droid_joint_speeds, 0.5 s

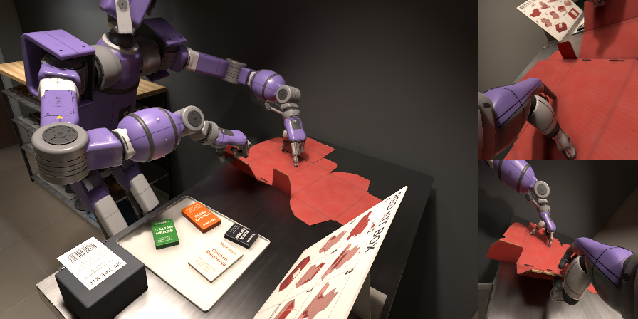R joints 96 44 -85 121 46 -43 43, 468 20 88, 14 26 -95, 65 71 29, 10, tips 16 28 107, 18 62 105, 6 44 67, -10 43 59. L joints 81 57 -63 84 91 -53 -30, 561 266 13, 2 0 -100, -68 73 -1, 71, tips 15 13 123, 15 -103 124, 6 -43 74, -10 -40 66. Torso joints 455. Base. Camera 818 -703 558, -37 78 -50, 89 46 5

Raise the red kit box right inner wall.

[0.46, -0.85, -0.08, -0.78, 0.70, -0.47, -0.40, 1.00, 0.000, 0.003, 0.001, 0.000, -0.004, 0.001, 0.000, 0.004, -0.006, 0.000, 0.001, -0.005, 0.00, 0.00, 0.00, -0.01, 0.00, 0.00, 0.00, 0.41, 0.000, 0.001, -0.002, 0.000, 0.000, 0.000, 0.000, 0.000, 0.000, 0.000, 0.000, 0.000, 0.001, 0.000, 0.000, 0.000]
